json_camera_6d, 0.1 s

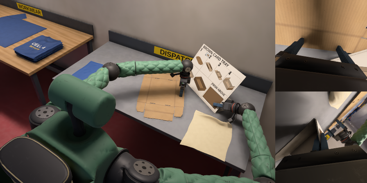R 513 86 1457, -60 -11 80, -78 -15 -61, 3. L 319 -12 1599, -1 75 66, 25 -64 73, 110. Base. Camera 1054, 2 -76 -65
{"right": {"position": [0.513, 0.086, 1.457], "rotation": [-0.189, 0.982, -0.002, -0.781, -0.151, -0.606], "gripper": 0.003}, "left": {"position": [0.319, -0.012, 1.599], "rotation": [-0.968, -0.176, 0.181, 0.252, -0.638, 0.728], "gripper": 0.110}, "base": [0.000, 0.000, 0.000]}

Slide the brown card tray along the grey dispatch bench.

{"right": {"position": [0.514, 0.086, 1.457], "rotation": [-0.184, 0.983, 0.007, -0.782, -0.142, -0.606], "gripper": 0.000}, "left": {"position": [0.319, -0.010, 1.601], "rotation": [-0.967, -0.179, 0.180, 0.254, -0.632, 0.733], "gripper": 0.110}, "base": [0.000, 0.000, 0.000]}
